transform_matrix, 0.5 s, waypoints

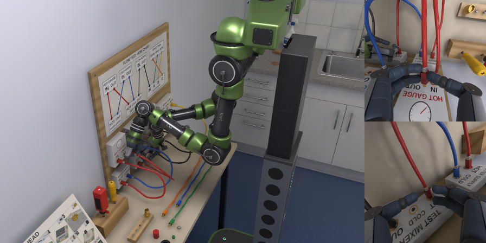R 514 119 949, 26 41 -87, 26 84 47, 24, tips 0 -21 130, 12 20 130, -12 20 130. L 493 265 1090, 22 -7 -97, -1 100 -8, 7, tips 0 11 126, 12 -13 131, -12 -13 131. Base. Camera -260 1354 2106, 36 -76 -54, -91 -42 -1
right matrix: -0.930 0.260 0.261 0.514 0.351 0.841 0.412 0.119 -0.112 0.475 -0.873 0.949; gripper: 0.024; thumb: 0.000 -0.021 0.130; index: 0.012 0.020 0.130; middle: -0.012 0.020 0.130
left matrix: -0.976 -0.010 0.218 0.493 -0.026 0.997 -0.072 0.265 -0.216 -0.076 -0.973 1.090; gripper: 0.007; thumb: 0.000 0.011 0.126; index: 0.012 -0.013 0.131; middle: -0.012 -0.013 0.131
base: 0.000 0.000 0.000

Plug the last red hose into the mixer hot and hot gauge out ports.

right matrix: -0.722 0.567 0.397 0.507 0.692 0.599 0.404 0.100 -0.009 0.566 -0.824 0.984; thumb: 0.000 -0.021 0.129; index: 0.012 0.021 0.130; middle: -0.012 0.021 0.131
left matrix: -0.976 0.009 0.216 0.495 -0.004 0.998 -0.062 0.256 -0.216 -0.061 -0.974 1.087; gripper: 0.000; thumb: 0.000 0.000 0.120; index: 0.012 -0.001 0.125; middle: -0.012 -0.001 0.124
